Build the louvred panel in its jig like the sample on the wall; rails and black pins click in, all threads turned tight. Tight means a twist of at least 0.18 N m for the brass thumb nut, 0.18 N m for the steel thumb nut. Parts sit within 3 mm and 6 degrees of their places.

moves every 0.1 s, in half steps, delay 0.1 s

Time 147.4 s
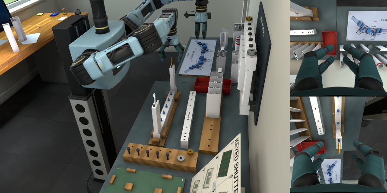C534 R519647556499600503404499528069t519457631i519543631m481543631r481457631e492591482 L563637593500600500528500596022t519519631i519481631m481481631r481519631e504594640

R482470374504490500500 L498502474
R480480362504488500500 L499508448
R478484358504488500500 L501514416
R476486358504486500500 L502518392
R476488358504488500500 L502522376
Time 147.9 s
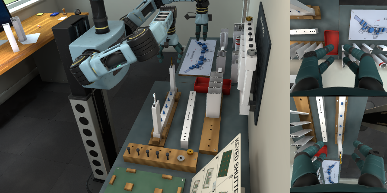C534 R516639533500600506402499521069t519457631i519543631m481543631r481457631e488588458 L563638587500600500528500596022t519519631i519481631m481481631r481519631e506592637

R476488358504488500500 L502524368e551468417
R478488358502488500500 L502524364e551470407
R478486358502488500500 L502524362
R476486358502486500500 L502524362
R476486358504486500500 L502526362
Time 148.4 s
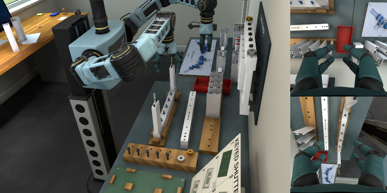C534 R512636505500600509401499513069t519457631i519543631m481543631r481457631e475592433 L564643561500600501528499596022t519519631i519481631m481481631r481519631e516586621

R476486358504488500500 L504526362
R478488358504488500500 L504526362
R478488360502488500500 L502526362
R478486360502488500500e409528453 L502526364
R478486360502488500500e409524461 L498530368
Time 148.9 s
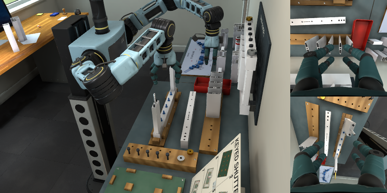C534 R508633477500599513400500504069t519457631i519543631m481543631r481457631e456599416 L565648534500600501528499596022t519519631i519481631m481481631r481519631e524586598

R478486360504488500500 L494536374
R478486364504488500500 L490544384
R480488372502488500500 L485548396
R483490394502490500500 L483544418
R487492418 L485538440
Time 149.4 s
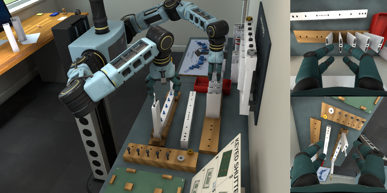C534 R504630449500599517400500496069t519457631i519543631m481543631r481457631e439604410 L564656508499600501528499596022t519519631i519481631m481481631r481519631e526593574

R491494452500496500500 L489524464
R494496476
L496504496
hold
hold
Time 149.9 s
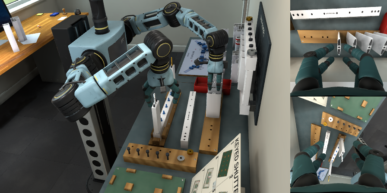C534 R502629438499598517400501492069t519457631i519543631m481543631r481457631e435606409 L562661500500600500528500596022t519519631i519481631m481481631r481519631e525596567

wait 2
R498500504
R500500508 L500498506
hold
R500498506
hold
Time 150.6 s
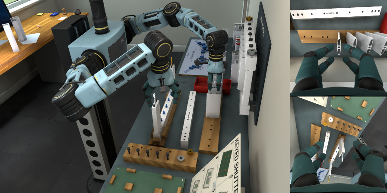C534 R502630438499599517400500493069t519457631i519543631m481543631r481457631e435606409 L562661500500600500528500596022t519519631i519481631m481481631r481519631e525596567

hold
L498514502
L496532504
L496548504
L498554504
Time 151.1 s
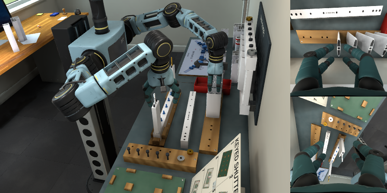C534 R502630438499599517400501493069t519457631i519543631m481543631r481457631e435606409 L562664500500600500528500596022t519519631i519481631m481481631r481519631e525597567

L498552504
L498544502
L498528502
L498514502
hold
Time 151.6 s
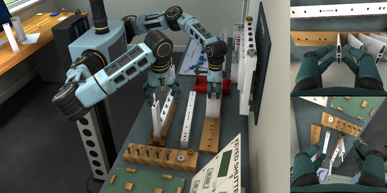C534 R502630438499599517400501492069t519457631i519543631m481543631r481457631e435606409 L562673500500600500529500596022t519519631i519481631m481481631r481519631e526601566

hold
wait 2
Lt500495500i500505500m500505500r500495500
L500498504
Lt500495500i500505500m500505500r500495500
Lt500495500i500505500m500505500r500495500
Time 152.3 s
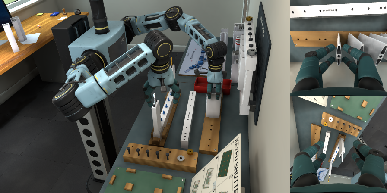C534 R502630438499599517400501492069t519457631i519543631m481543631r481457631e435606409 L562673500500600500529500596015t519516631i519484631m481484631r481516631e526602566

Lt500495500i500505500m500505500r500495500
Lt500495500i500505500m500505500r500495500
Lt500499500i500501500m500505500r500495500
Lt500496498i500506497m500506497r500494497
Lt500490495i500516492m500515492r500485492
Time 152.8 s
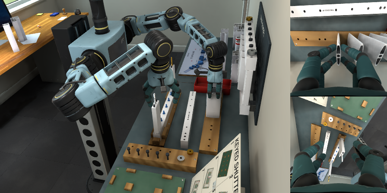C534 R502630438499599517400501492069t519457631i519543631m481543631r481457631e435606409 L562673500500600500528500596007t519511632i519488632m481489632r481511632e526602567

Lt500484492i500525487m500523487r500477487
Lt500484492i500525486m500524486r500476486
hold
Lr500477487
hold
L498496504
hold
L498486502
L498466502
L498450502
